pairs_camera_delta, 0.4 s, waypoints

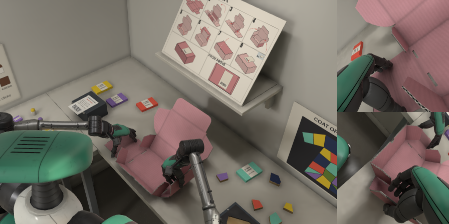R 28 256 1322, 21 82 53, -74 -23 64, 25, tips 15 24 124, 21 66 125, 2 63 125, -13 61 122, -29 93 108. L -187 147 1548, 2 72 70, -71 50 -50, 96, tips 17 16 122, 21 -105 125, 4 -108 125, -12 -107 122, -28 -104 103. Base. Camera 1972, 0 -74 -68

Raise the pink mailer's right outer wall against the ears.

R: position x=+1 y=+0 z=+2 rotation rx=-0.1 ry=+0.0 rz=+0.0 grip=+52 thumb thumb_x=+0 thumb_y=-28 thumb_z=+1 index index_x=+0 index_y=+27 index_z=+0 middle middle_x=+2 middle_y=+29 middle_z=+1 ring ring_x=+1 ring_y=+29 ring_z=+0 little little_x=+0 little_y=+11 little_z=-6 | L: position x=+0 y=+7 z=+6 rotation rx=-1.5 ry=-0.6 rz=+0.8 grip=-1 thumb thumb_x=-2 thumb_y=-3 thumb_z=+1 index index_x=+0 index_y=-1 index_z=+0 middle middle_x=+2 middle_y=-5 middle_z=+0 ring ring_x=+0 ring_y=+1 ring_z=+0 little little_x=+0 little_y=-1 little_z=+0 | base forward=+0 left=+0 turn_left=+0.0
